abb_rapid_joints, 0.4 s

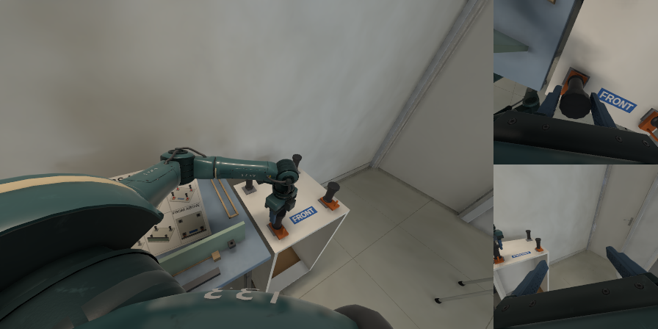R joints -32 8 81 138 110 -73 113, 245 -425 1067, 96 24 -12, 26 -89 38, 110. L joints 62 34 -79 93 -113 85 132, 461 142 806, 0 -2 -100, 96 -27 0, 53. Torso joints 394. Base. Head 33 39. Camera 101 47 1333, 65 42 -63, 54 -84 0
T_ROB_R: MoveAbsJ [-31.9,7.8,81.2,137.6,110.0,-72.8,113.4], vmax, fine, tool0;
T_ROB_R: g_MoveTo 110.0;
T_ROB_L: MoveAbsJ [61.8,34.3,-79.4,93.3,-112.7,84.9,131.8], vmax, fine, tool0;
T_ROB_L: g_MoveTo 52.8;
Set_torso [393.6];
Set_base [0.0,0.0,0.0];
Set_head [33.0,39.1];

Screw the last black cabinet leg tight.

T_ROB_L: MoveAbsJ [61.7,34.3,-79.5,93.2,-112.8,84.7,131.9], vmax, fine, tool0;
T_ROB_L: g_MoveTo 42.7;
